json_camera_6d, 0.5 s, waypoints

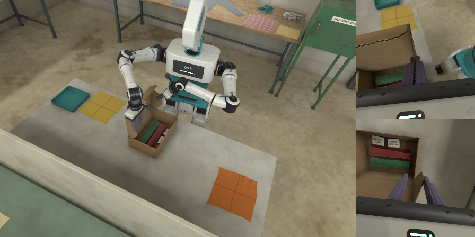R -236 45 1358, -7 65 76, -47 65 -60, 46. L -130 -137 1552, -59 25 77, 50 -63 59, 2. Base. Camera 1327, 7 -65 -75
{"right": {"position": [-0.236, 0.045, 1.358], "rotation": [0.882, 0.398, -0.253, -0.465, 0.650, -0.601], "gripper": 0.046}, "left": {"position": [-0.130, -0.137, 1.552], "rotation": [-0.633, -0.735, -0.240, 0.504, -0.628, 0.593], "gripper": 0.002}, "base": [0.000, 0.000, 0.000]}

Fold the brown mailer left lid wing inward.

{"right": {"position": [-0.231, 0.046, 1.355], "rotation": [0.836, 0.450, -0.314, -0.545, 0.617, -0.567], "gripper": 0.045}, "left": {"position": [-0.130, -0.136, 1.552], "rotation": [-0.634, -0.737, -0.237, 0.505, -0.626, 0.594], "gripper": 0.000}, "base": [0.000, 0.000, 0.000]}
